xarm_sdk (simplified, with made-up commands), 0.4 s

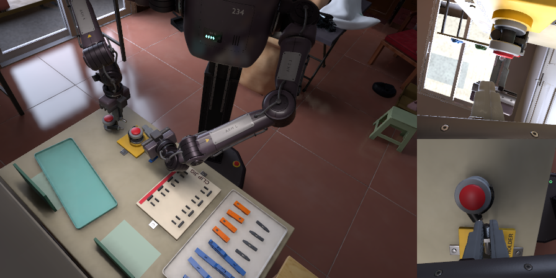R 290 -345 83, 0 -2 -100, -95 32 -1, 8. L 349 -206 124, -62 -76 -19, 79 -59 -16, 0. Base. Camera 973 91 908, -64 -7 -77, -23 97 10
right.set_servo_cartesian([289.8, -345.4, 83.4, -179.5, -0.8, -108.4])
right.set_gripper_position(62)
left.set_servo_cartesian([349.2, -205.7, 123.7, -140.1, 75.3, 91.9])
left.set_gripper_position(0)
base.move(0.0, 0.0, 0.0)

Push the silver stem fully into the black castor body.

right.set_servo_cartesian([273.2, -329.3, 58.8, -179.8, -0.3, -115.2])
right.set_gripper_position(0)
left.set_servo_cartesian([335.1, -248.8, 96.8, -180.6, 80.4, 48.9])
left.set_gripper_position(7)
base.move(-0.1, 0.0, 0.0)
